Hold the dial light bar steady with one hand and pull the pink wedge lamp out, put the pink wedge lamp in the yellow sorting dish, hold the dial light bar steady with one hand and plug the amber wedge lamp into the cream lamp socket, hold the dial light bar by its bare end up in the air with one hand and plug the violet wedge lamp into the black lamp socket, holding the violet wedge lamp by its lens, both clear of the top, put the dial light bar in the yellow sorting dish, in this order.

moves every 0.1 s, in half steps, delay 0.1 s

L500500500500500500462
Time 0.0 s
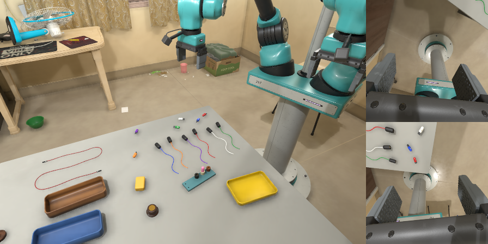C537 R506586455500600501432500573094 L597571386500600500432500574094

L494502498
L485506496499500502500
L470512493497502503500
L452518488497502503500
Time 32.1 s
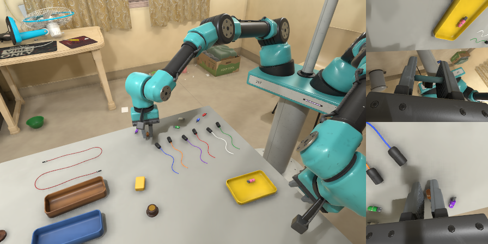C537 R464640414502600491402500479010 L573621338498582557442453566033

R500512500
R507510501
R512506502
R516506503
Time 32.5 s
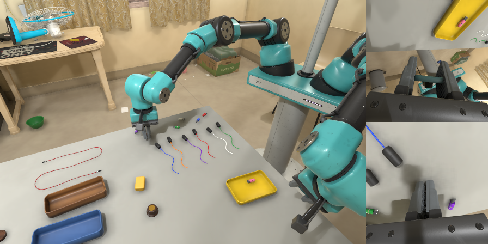C537 R464641414502600491402500479003 L573621338498582557442453566033

R514506502
R509506502
R504506501
R503500500
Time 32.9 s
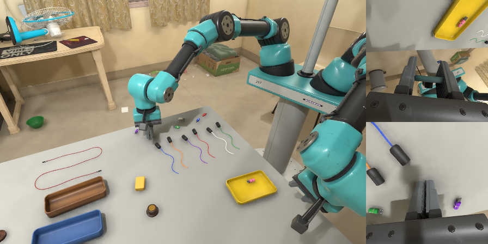C537 R466641415502600491402500479003 L573621338498582557442453566033

R500494500
R497492500
R493492502
hold
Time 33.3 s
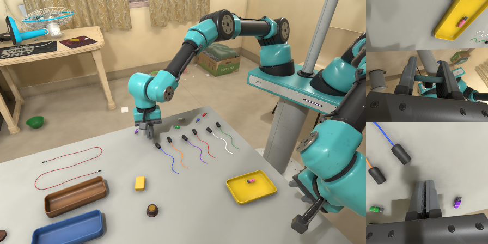C537 R466640415502600491402500479003 L573621338498582557442453566033

hold
hold
R500502500500500500511
R500506500
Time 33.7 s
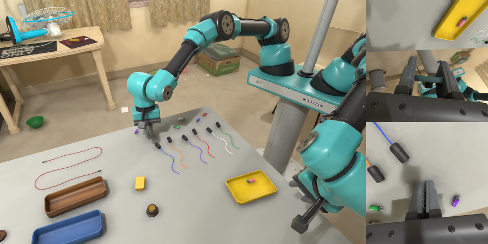C537 R465640415502600491402500479003 L573621338498582557442453566033

R499510502
R500510500
R500510500
R500512500
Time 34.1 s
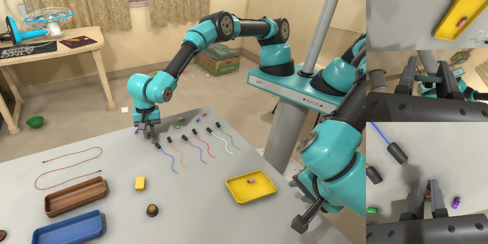C537 R465642415502600491402500479014 L572621338498582557442453566033

R500512500
R500512500
R500508500
R500500500
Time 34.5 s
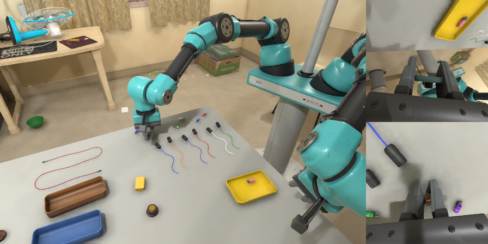C537 R465644415502600491402500479015 L573621338498582557442453566033

hold
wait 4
R500500500500500500485
hold
hold
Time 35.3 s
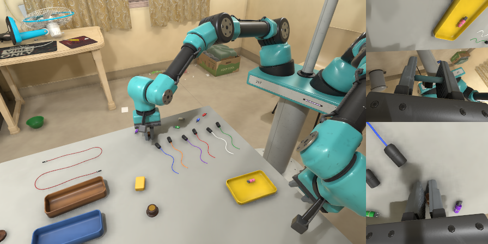C537 R465644415502600491402500479009 L573621338498582557442453566033

hold
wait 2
R500492500 L489500507502500504500
R503480500 L476498516505498507500
R512468495497494500500 L458498528507496511500
